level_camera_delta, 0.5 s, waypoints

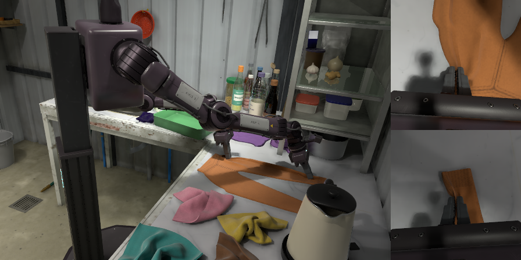R 496 657 1036, 47 86 -20, -39 0 -92, 4. L 178 658 1174, 26 96 -12, -39 -1 -92, 4. Camera 676, 2 42 91, 100 -5 0

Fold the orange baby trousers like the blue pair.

R491464484500500500496 L492469486499500495496
